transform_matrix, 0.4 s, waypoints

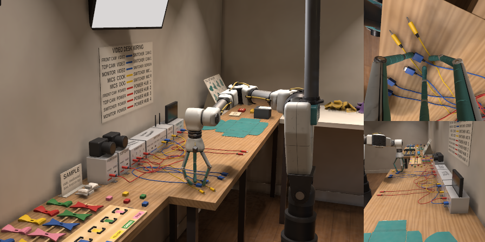R 463 -59 18, -2 0 -100, 98 -17 -2, 41, tips 0 -41 200, 17 10 199, -17 10 199. Base. Camera -145 1704 717, 35 -91 -22, -93 -36 0
matrix: 0.173 0.985 -0.016 0.463 0.985 -0.172 0.003 -0.059 0.000 -0.016 -1.000 0.018; gripper: 0.041; thumb: 0.000 -0.041 0.200; index: 0.017 0.010 0.199; middle: -0.017 0.010 0.199
base: 0.000 0.000 0.000

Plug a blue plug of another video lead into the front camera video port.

matrix: 0.172 0.985 -0.015 0.460 0.985 -0.172 0.004 -0.059 0.001 -0.015 -1.000 0.014; gripper: 0.040; thumb: 0.000 -0.039 0.199; index: 0.017 0.011 0.199; middle: -0.018 0.010 0.199
